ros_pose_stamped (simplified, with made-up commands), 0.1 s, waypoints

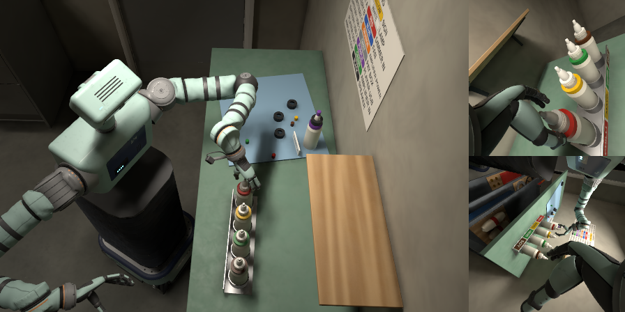R 406 -377 247, 84 9 -53, -10 99 0, 81, tips 13 -10 103, 18 89 104, 3 90 105. L 493 139 190, 0 0 -100, -99 14 0, 60, tips 13 -4 104, 20 -77 105, 5 -77 105. Base. Camera 792 -420 1306, -29 47 -83, 85 53 0
right_pose: {position: {x: 0.4058, y: -0.3775, z: 0.2470}, orientation: {x: -0.046, y: 0.873, z: 0.025, w: 0.484}}
right_gripper: {position: 0.0806}
right_thumb: {thumb_x: 0.0127, thumb_y: -0.0104, thumb_z: 0.1033}
right_index: {index_x: 0.0178, index_y: 0.0890, index_z: 0.1043}
right_middle: {middle_x: 0.0034, middle_y: 0.0897, middle_z: 0.1053}
left_pose: {position: {x: 0.4928, y: 0.1388, z: 0.1897}, orientation: {x: -0.654, y: 0.756, z: 0.002, w: 0.001}}
left_gripper: {position: 0.0602}
left_thumb: {thumb_x: 0.0126, thumb_y: -0.0042, thumb_z: 0.1043}
left_index: {index_x: 0.0197, index_y: -0.0766, index_z: 0.1050}
left_middle: {middle_x: 0.0050, middle_y: -0.0774, middle_z: 0.1051}
base: {forward: 0.0000, left: 0.0000, turn_left: 0.000}

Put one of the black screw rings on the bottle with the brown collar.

right_pose: {position: {x: 0.4060, y: -0.3779, z: 0.2468}, orientation: {x: -0.048, y: 0.870, z: 0.024, w: 0.489}}
right_thumb: {thumb_x: 0.0126, thumb_y: -0.0103, thumb_z: 0.1033}
right_middle: {middle_x: 0.0034, middle_y: 0.0896, middle_z: 0.1053}
left_pose: {position: {x: 0.4921, y: 0.1389, z: 0.1906}, orientation: {x: -0.653, y: 0.757, z: 0.001, w: 0.000}}
left_gripper: {position: 0.0595}
left_thumb: {thumb_x: 0.0127, thumb_y: -0.0041, thumb_z: 0.1041}
left_index: {index_x: 0.0199, index_y: -0.0758, index_z: 0.1052}
left_middle: {middle_x: 0.0055, middle_y: -0.0749, middle_z: 0.1051}
base: {forward: 0.0000, left: 0.0000, turn_left: -0.001}
